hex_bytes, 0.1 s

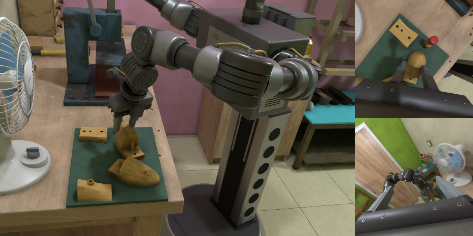R -73 175 1012, -10 15 -98, -93 34 14, 110. L -95 527 785, -18 95 25, 80 0 60, 40. Camera 623, 6 53 85, 99 -11 0

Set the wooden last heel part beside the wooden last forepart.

8008008008008008000008058108027F48008184FC
